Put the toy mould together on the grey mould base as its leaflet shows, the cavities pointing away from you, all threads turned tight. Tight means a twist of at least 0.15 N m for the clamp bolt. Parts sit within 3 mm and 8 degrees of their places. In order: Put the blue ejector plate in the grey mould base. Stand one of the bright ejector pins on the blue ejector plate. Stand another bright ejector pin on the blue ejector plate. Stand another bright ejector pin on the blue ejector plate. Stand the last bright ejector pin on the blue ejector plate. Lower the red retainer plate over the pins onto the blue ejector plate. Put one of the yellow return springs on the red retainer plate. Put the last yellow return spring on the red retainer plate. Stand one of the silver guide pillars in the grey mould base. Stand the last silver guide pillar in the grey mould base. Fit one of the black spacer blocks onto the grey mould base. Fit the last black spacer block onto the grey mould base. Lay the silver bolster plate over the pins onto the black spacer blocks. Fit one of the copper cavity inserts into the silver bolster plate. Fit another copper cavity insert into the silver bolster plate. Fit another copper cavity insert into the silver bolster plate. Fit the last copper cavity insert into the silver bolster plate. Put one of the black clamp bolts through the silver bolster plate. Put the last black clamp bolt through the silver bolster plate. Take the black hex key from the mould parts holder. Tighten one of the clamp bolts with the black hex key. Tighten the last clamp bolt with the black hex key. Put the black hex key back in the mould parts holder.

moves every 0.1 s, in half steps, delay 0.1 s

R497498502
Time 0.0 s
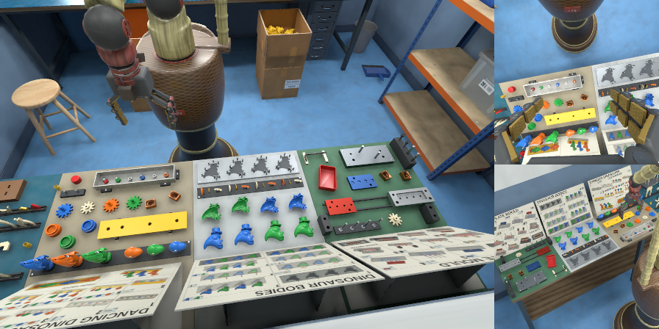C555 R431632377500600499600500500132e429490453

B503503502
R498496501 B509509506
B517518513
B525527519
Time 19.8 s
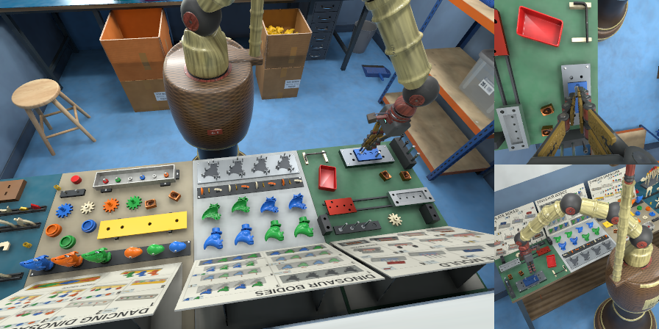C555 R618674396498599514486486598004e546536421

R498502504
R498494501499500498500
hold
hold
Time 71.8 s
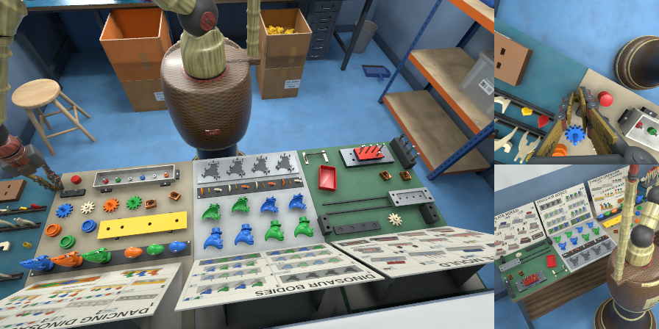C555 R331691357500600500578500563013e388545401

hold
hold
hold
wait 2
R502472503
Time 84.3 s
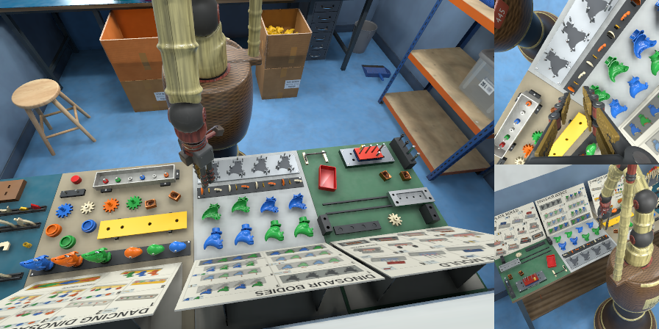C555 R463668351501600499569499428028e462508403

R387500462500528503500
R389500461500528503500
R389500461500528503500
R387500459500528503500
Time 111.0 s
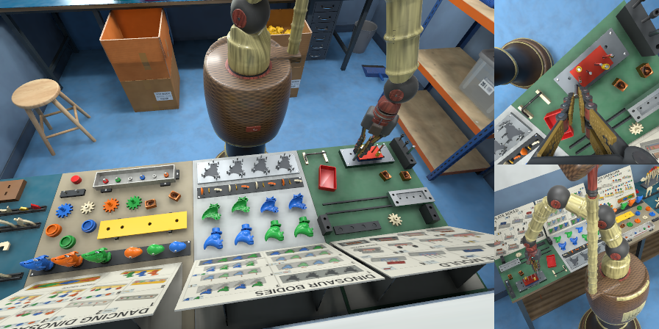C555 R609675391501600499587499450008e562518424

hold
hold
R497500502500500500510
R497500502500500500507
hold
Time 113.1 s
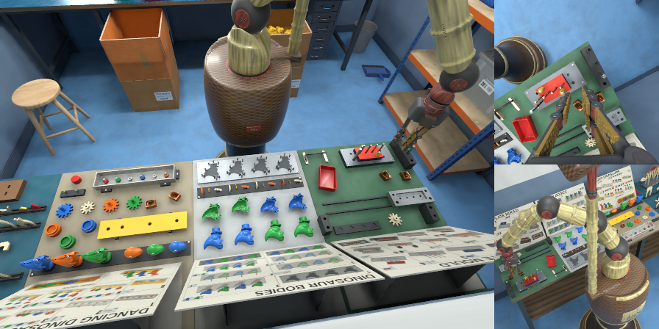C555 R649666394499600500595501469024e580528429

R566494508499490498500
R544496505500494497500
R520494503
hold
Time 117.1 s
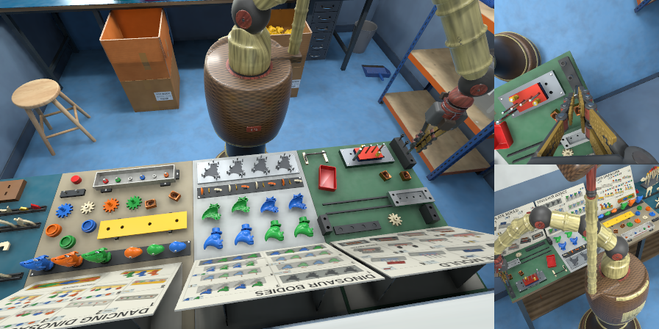C555 R662668396500600500597500475008e585532429

R433484500501504502500
R416504500500506500500
R417510499498506501500
R433512500498504501500
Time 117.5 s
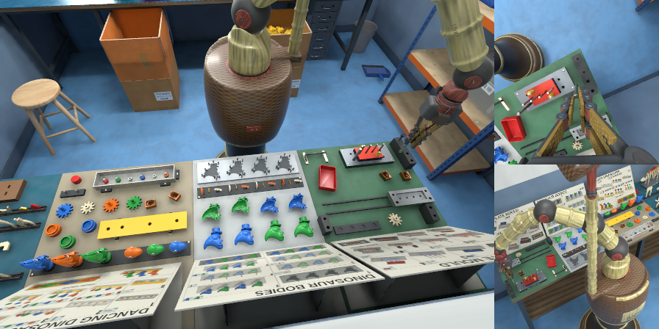C555 R649666395500600500596500472008e577525429

R454508502
R477502502500502500500
hold
hold
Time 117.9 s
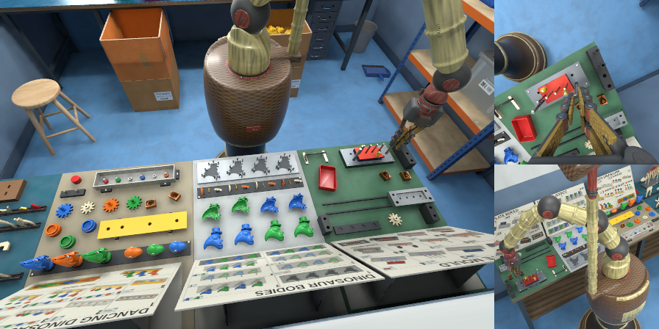C555 R641668395500600500595500470008e575524429

hold
hold
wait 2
R498512501
R497524502
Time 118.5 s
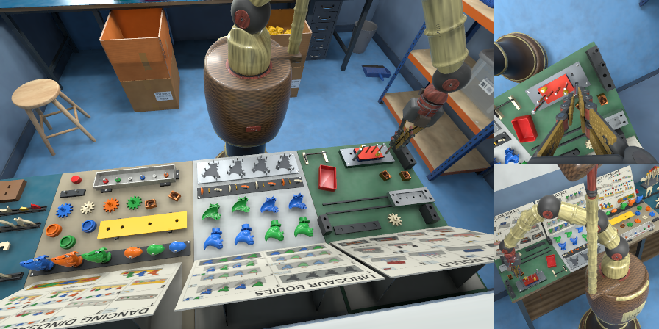C555 R641669395500600500595500470008e575524429

R497528502
R498518501
R497514502
R497512502
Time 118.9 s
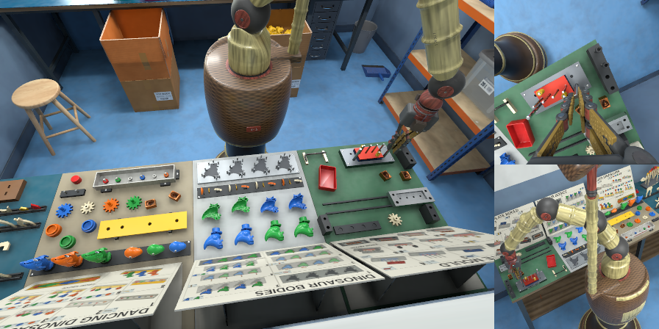C555 R641674395500600500595500470008e577527428

R497512502
R497510502
hold
R497500502
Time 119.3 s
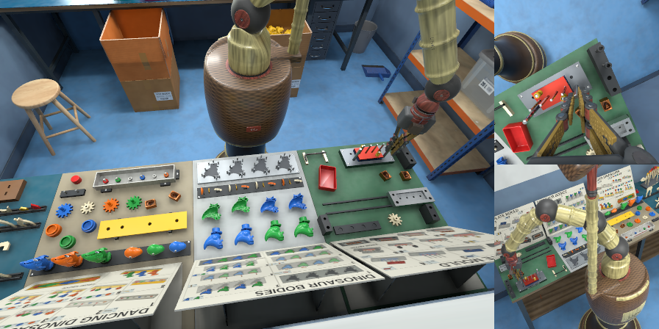C555 R641677395500600500595500470008e578529427

R497498502
hold
R497498502500500500510
R497498502500500500507
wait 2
R498498501
hold
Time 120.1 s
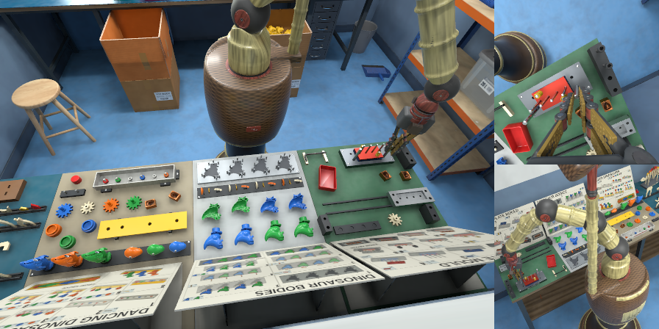C555 R641677396500600500595500470018e578529427

R498492501
R498474501
R493454498500502500500
R473450477500512500500
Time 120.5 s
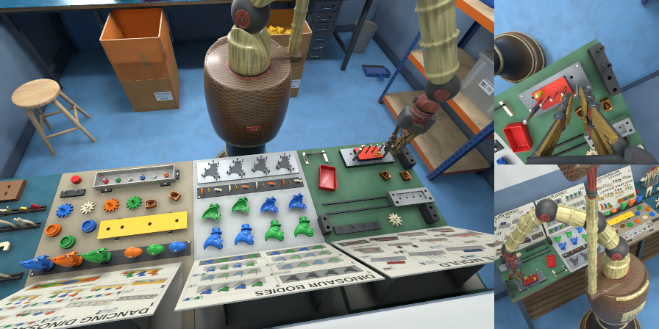C555 R641674395500600500595500470016e576526428

R448462454500522500500
R430478433500530500500
R421488424500532500500
R420494422500534500500
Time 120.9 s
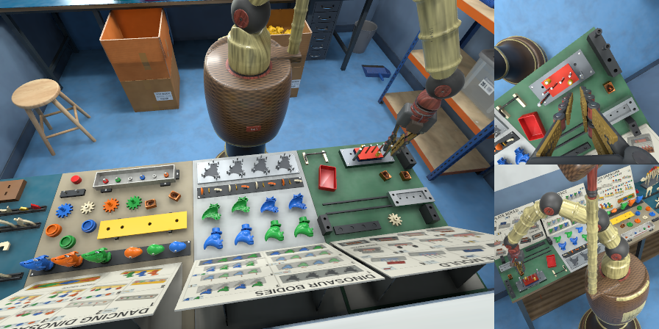C555 R630668385500600500589500455016e568521422

R418496424500534500500
R418498424498536501500
R418498424498534501540
R418500424500534503540
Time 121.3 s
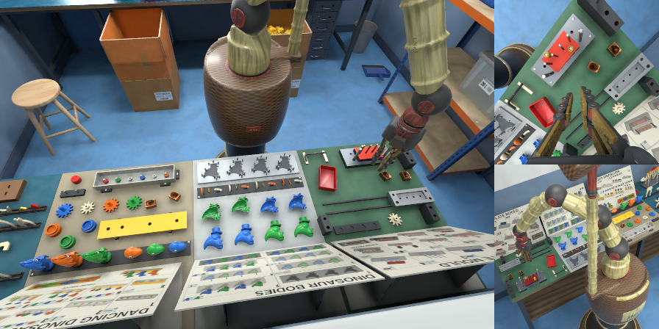C555 R614668368501600500575500434016e559520413

R420500422498534501540
R420502422498534501540
R418502424498534501540
R418502424498536501540
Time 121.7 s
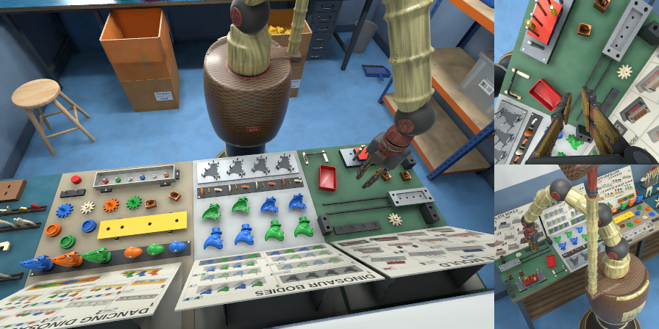C555 R595669350500600500555500416033e551521404

R420502422498534501539
R420504422498534501500
R420510422498534501500
R423516427498532501500
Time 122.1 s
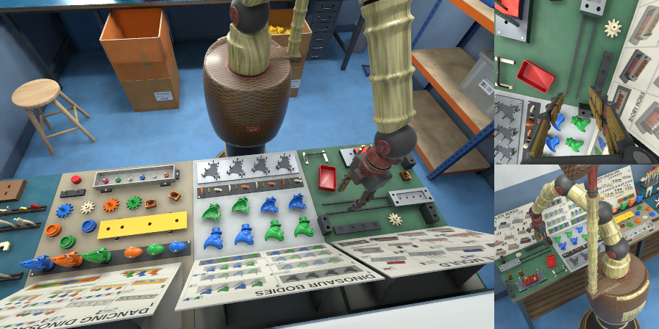C555 R581670336500600501535500406064e543524395

R433522437498528501500
R459530461498518501500
R482532486
R497520500
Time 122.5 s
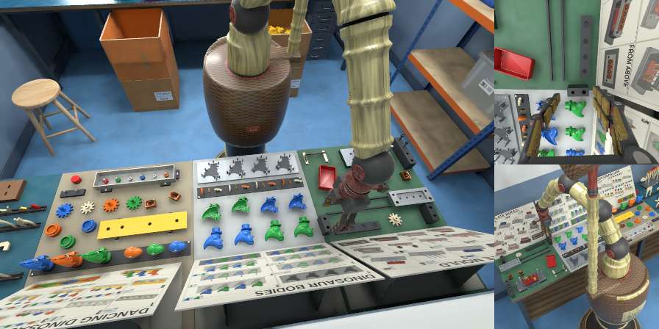C555 R570676324500600501519501402072e539530388

R500506503498500501500
hold
hold
hold
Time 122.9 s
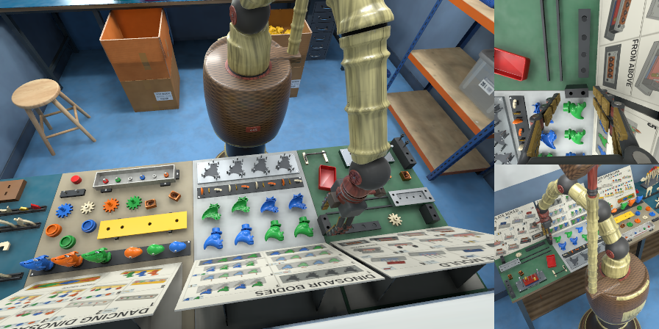C555 R570678324500600500519500402072e539531388

hold
hold
hold
R497510502
R496526501
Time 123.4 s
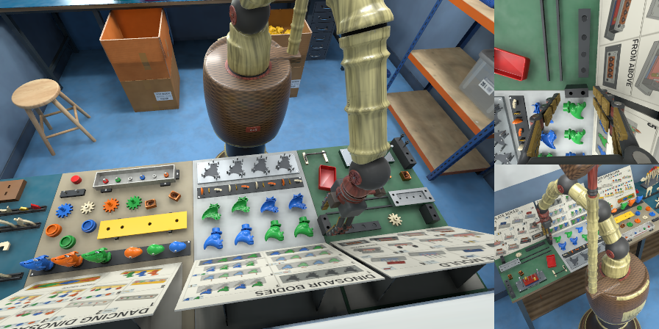C555 R570679324500600500519500402072e539531387

R494532502
R497526500499500498500
R498520501
R500518503
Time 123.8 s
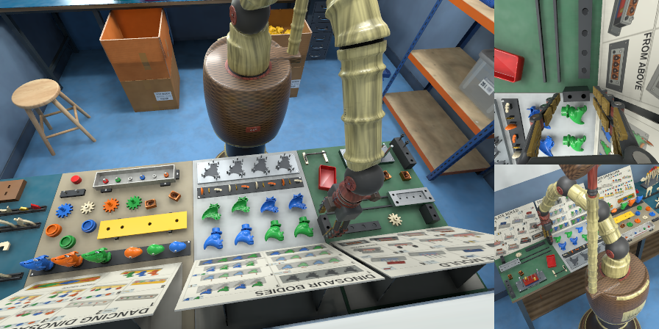C555 R569686324500600500519500402072e540535385

R498510504
R498502501
hold
R498496501500500500474
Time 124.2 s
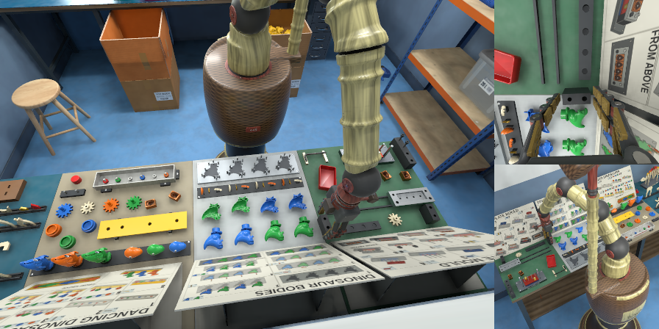C555 R569687324500600500519500402072e541537385

hold
hold
hold
hold
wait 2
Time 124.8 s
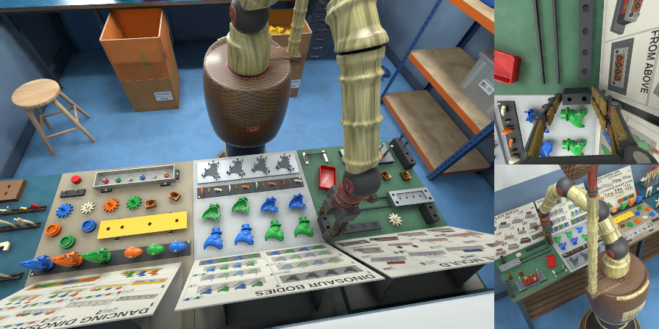C555 R569687324500600500519500402058e541537384

hold
hold
hold
hold
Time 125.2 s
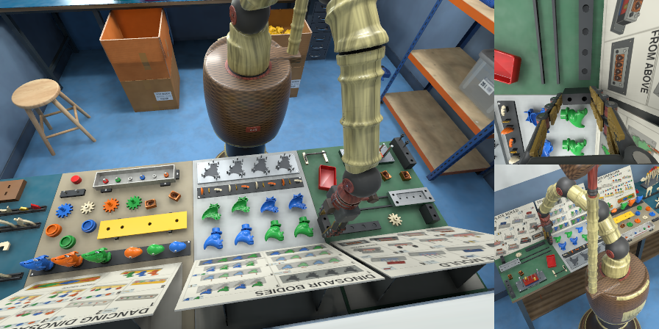C555 R569687324500600500519500402058e541537384

hold
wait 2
R497472502
R497446502
R500410500
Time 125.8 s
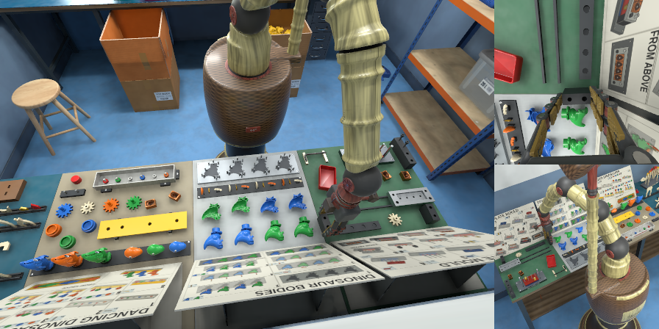C555 R569683324500600500519500402057e540534386

R503392508
R517394532
R530414560
R544442582
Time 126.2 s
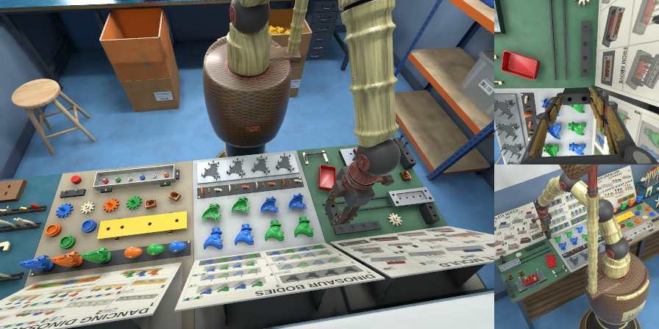C555 R572664330500600499519499402057e538520397

R552462593502502499500
R554480599
R552488601502502499500
R552496601
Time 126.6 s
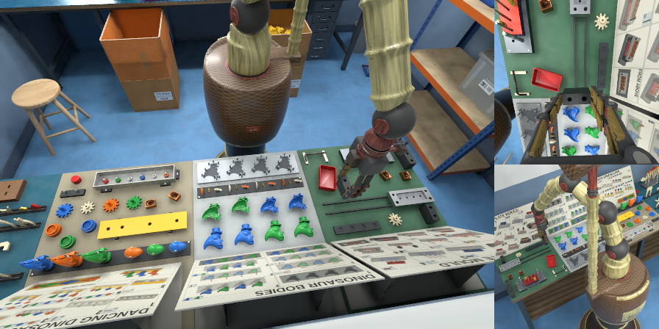C555 R584660350500600499518499402057e542513409

R554500602
R554504602502502499500
R555502601
R554502599502502499500
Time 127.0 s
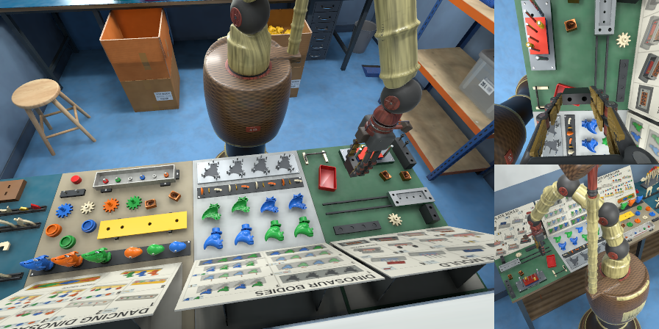C555 R597661373500600499516499401057e548511419

R552502601502502499500
R550502597
R547502590502502499500
R537500570
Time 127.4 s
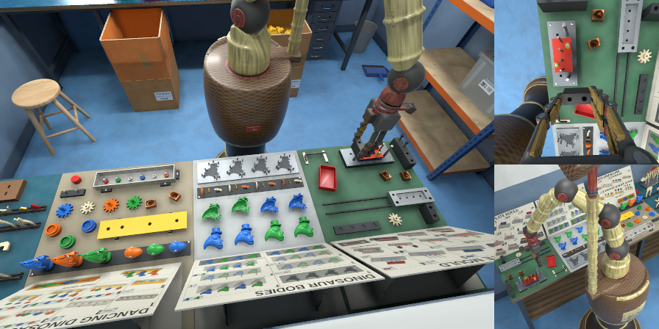C555 R606663390500600500515500401057e554510428

R526498548
R512496523
hold
hold
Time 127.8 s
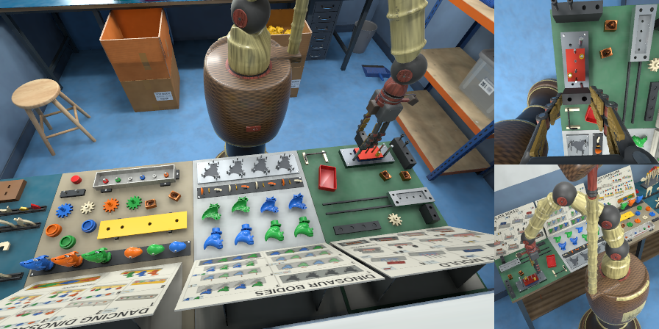C555 R610663396501600500515500401057e556510431

hold
hold
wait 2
R498504504
R498512504500502503500
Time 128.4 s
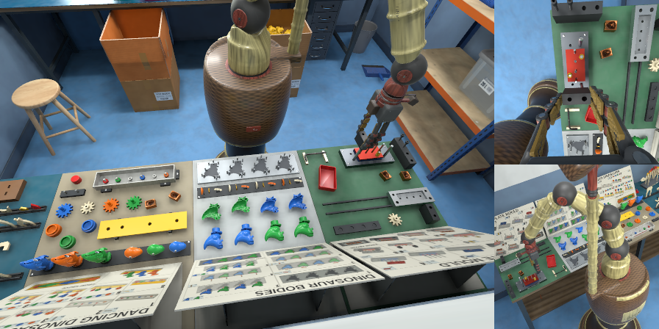C555 R610663396501600500515500401057e556510430

R498516504
R498510501500500500500
R497504502
hold
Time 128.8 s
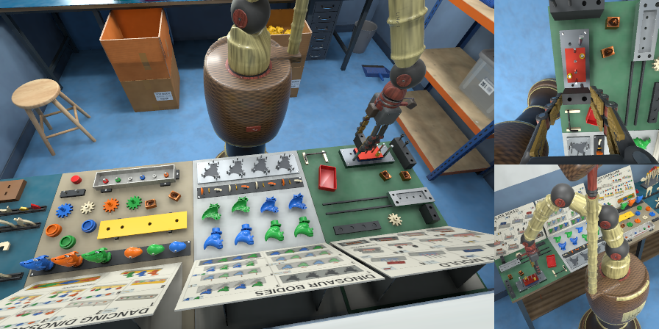C555 R610667397500600501514501401057e558512429

hold
hold
hold
hold
R498494501
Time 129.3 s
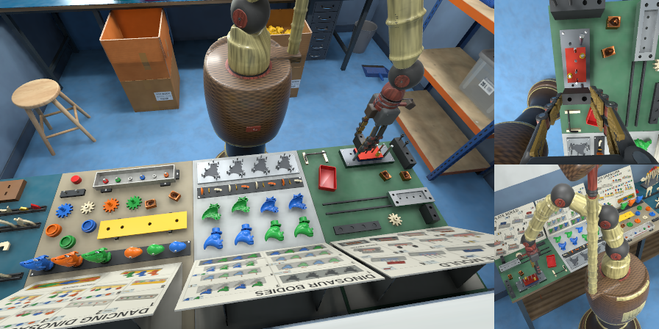C555 R610667397500600501514500401057e558512429

R498494501
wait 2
R498512501
R498530501
R497546502
R498546501
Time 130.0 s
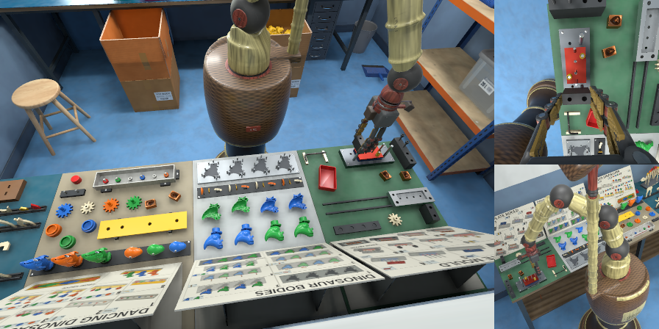C555 R610672397500600501514501401057e562516427

R497542502
R497538502
R497528502
R497514502
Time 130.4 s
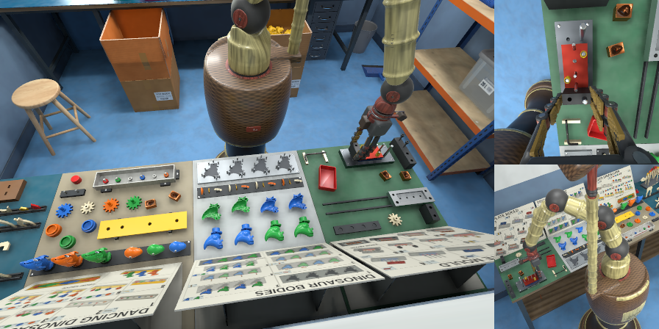C555 R610682397500600501514501401057e566522425

R498502501
hold
hold
R498500501500500500510
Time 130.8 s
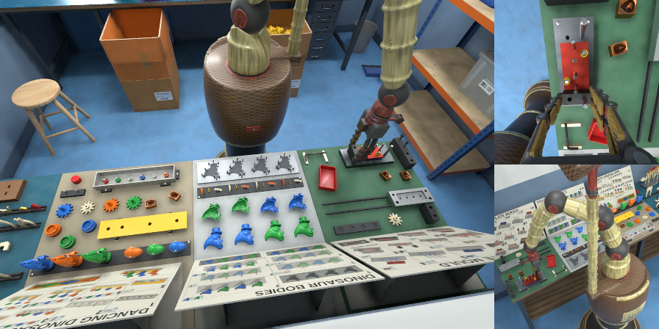C555 R610683397500600501514501401057e566523424

hold
hold
hold
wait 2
R497496502
